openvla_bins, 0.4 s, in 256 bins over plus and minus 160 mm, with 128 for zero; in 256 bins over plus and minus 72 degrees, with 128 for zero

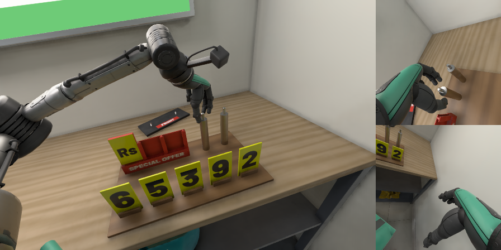R 322 102 -90, 15 83 53, 33 -55 77, 96, tips 15 -12 123, 21 106 124, 4 106 125, -13 107 122, -28 104 102. L 44 -34 436, 14 83 54, -48 53 -70, 41, tips 15 -19 124, 23 -76 126, 6 -74 125, -10 -40 66, -21 -39 60. Base. Head 30 18. Camera 358, -14 -83 -53

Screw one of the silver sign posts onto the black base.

128 128 128 128 128 128 255 128 128 128 128 128 128 128 128 128 128 128 128 128 128 128 131 148 141 128 128 128 47 128 123 128 128 136 128 128 135 128 128 128 128 128 128 128 128 128 128 128 128
